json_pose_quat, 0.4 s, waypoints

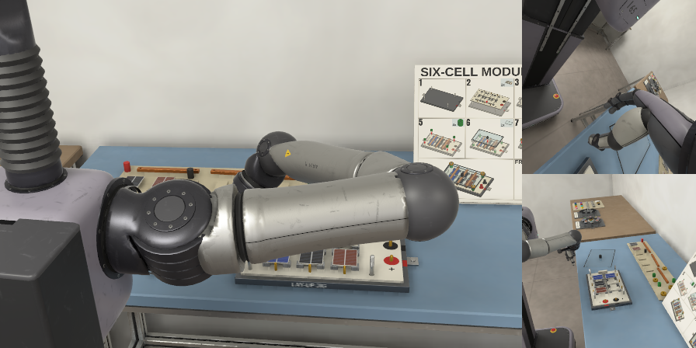R 305 -133 107, 2 4 -100, -34 94 3, 50, tips 12 8 105, 20 70 106, 5 71 105, -8 34 55. Base. Camera -525 -402 694, 87 21 -45, 21 -98 -5
{"arm": {"position": [0.305, -0.133, 0.107], "rotation": [0.015, -0.173, 0.985, 0.016], "gripper": 0.050, "thumb": [0.012, 0.008, 0.105], "index": [0.020, 0.070, 0.106], "middle": [0.005, 0.071, 0.105], "ring": [-0.008, 0.034, 0.055]}, "base": [0.000, 0.000, 0.000]}

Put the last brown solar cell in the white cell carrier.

{"arm": {"position": [0.305, -0.132, 0.107], "rotation": [0.014, -0.174, 0.985, 0.016], "gripper": 0.049}, "base": [0.029, -0.007, 0.128]}
